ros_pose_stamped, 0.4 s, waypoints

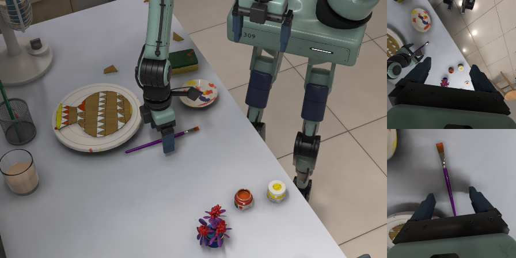R 460 -231 777, 0 0 -100, 73 68 0, 82. L 363 -12 1076, 0 0 -100, 0 100 0, 94. Camera 1338 224 1910, -61 -26 -75, -35 94 -3
right_pose: {position: {x: 0.4602, y: -0.2306, z: 0.7767}, orientation: {x: -0.398, y: -0.917, z: -0.002, w: 0.000}}
right_gripper: {position: 0.0819}
left_pose: {position: {x: 0.3632, y: -0.0119, z: 1.0757}, orientation: {x: 0.000, y: 1.000, z: 0.000, w: 0.001}}
left_gripper: {position: 0.0940}

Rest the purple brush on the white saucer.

right_pose: {position: {x: 0.4595, y: -0.2326, z: 0.7696}, orientation: {x: -0.399, y: -0.917, z: -0.002, w: -0.001}}
right_gripper: {position: 0.0419}
left_pose: {position: {x: 0.3633, y: -0.0118, z: 1.0756}, orientation: {x: 0.000, y: 1.000, z: 0.000, w: 0.001}}
